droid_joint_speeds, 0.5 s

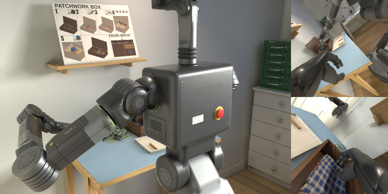R joints 62 26 -58 34 122 -76 -107, 586 -182 43, 15 37 -92, -6 93 37, 22, tips 15 28 125, 23 65 125, 6 65 126, -10 40 66, -22 39 59. L joints 9 59 -2 105 -70 86 110, 342 302 131, 1 -24 -97, -3 97 -24, 20, tips 15 -29 124, 24 -64 125, 6 -65 125, -10 -40 66, -22 -39 59. Torso joints 321. Base. Camera -631 630 604, 79 -56 -26, -59 -81 -2

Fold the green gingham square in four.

[0.03, 0.09, -0.06, 0.17, 0.06, 0.04, 0.11, 0.76, 0.000, 0.000, 0.000, 0.000, 0.000, 0.000, 0.000, 0.000, 0.000, 0.000, 0.000, 0.000, 0.000, 0.000, 0.000, 0.00, 0.00, 0.00, 0.00, 0.00, 0.00, 0.00, 0.79, 0.000, 0.000, 0.000, 0.000, 0.000, 0.000, 0.000, 0.000, 0.000, 0.000, 0.000, 0.000, 0.000, 0.000, 0.000, 0.000, 0.000, 0.000, 0.000]
